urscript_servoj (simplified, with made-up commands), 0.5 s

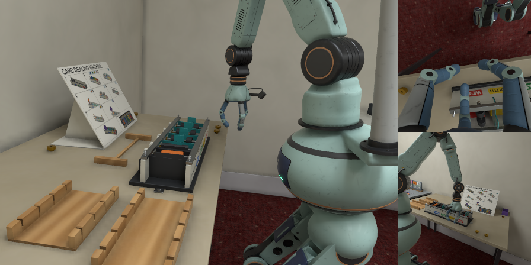R joints 47 23 133 9 21 -105, 196 -259 91, -7 0 -100, 65 76 -5, 43, tips 0 -17 147, 31 18 147, -31 18 146. Torso joints 267. Base. Camera 222 853 368, 10 -96 -28, -99 -12 7
servoj([0.8208, 0.4092, 2.3289, 0.1542, 0.3603, -1.8239])
rq_move(177)
set_thumb([0.000, -0.017, 0.147])
set_index([0.031, 0.018, 0.147])
set_middle([-0.031, 0.018, 0.146])
set_torso([0.267])
set_base([0.000, 0.000, 0.0000])

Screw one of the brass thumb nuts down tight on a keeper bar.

servoj([0.9147, 0.5524, 2.0867, 0.2018, 0.4358, -2.3054])
set_middle([-0.031, 0.018, 0.147])
